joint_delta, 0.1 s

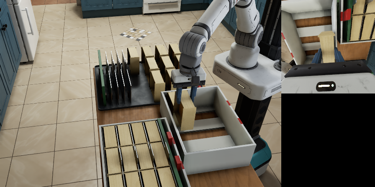R joints -22 36 74 0 70 -46, 642 231 205, 1 0 -100, 93 -38 1, 39. Torso joints 504. Base. Camera 1212 848 876, -41 -67 -62, -85 53 0

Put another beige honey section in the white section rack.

R501518539500442500494
